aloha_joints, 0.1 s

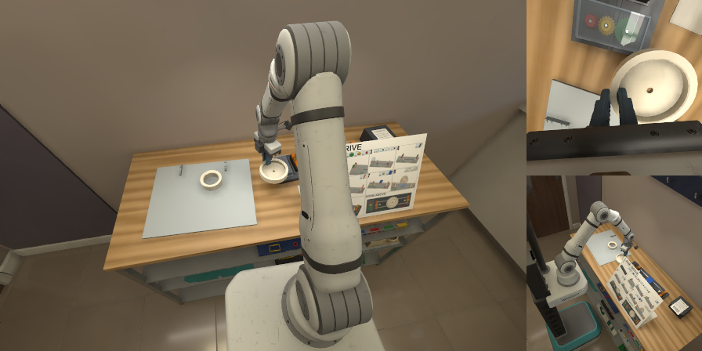R joints -4 36 107 1 37 67, 578 36 118, 0 1 -100, -90 -43 -1, 11. Torso joints 598. Base. Head -9 52. Camera -2 139 763, 61 -9 -78, -15 -99 0
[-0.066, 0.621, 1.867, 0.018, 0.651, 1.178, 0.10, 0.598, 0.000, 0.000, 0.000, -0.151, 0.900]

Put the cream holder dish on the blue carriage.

[0.045, 0.659, 1.790, 0.004, 0.693, 1.009, 0.00, 0.598, 0.000, 0.000, 0.000, -0.154, 0.899]
